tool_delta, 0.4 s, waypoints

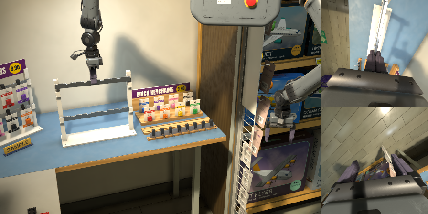R 524 892 1490, 0 100 0, -99 0 17, 94. L -333 681 1708, -3 100 -2, -31 1 95, 6. Base. Camera 992, -1 44 90, 100 1 0

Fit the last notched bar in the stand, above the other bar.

R500500500 L500507505500500500494 B500500500
